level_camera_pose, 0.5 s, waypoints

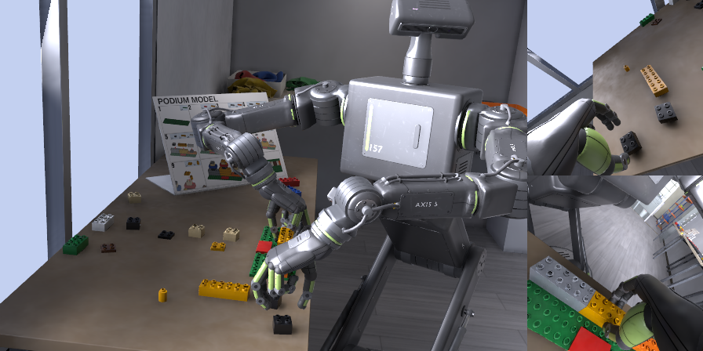R 85 510 1308, 0 100 -2, 100 0 -9, 25, tips 16 26 124, 24 67 125, 6 66 124, -10 43 56, -22 42 51. L 68 494 961, -1 100 0, 100 1 5, 46, tips 15 -16 124, 24 -77 125, 7 -77 125, -10 -40 66, -21 -40 59. Base. Camera 1293, 2 27 96, 100 -6 0
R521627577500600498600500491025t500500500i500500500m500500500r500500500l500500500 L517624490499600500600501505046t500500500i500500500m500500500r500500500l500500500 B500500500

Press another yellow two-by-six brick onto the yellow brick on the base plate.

R521631577500600499600500491010t502529490i498486496m499486496 L517626490499600500600501505043t500497500i500501500m500501500
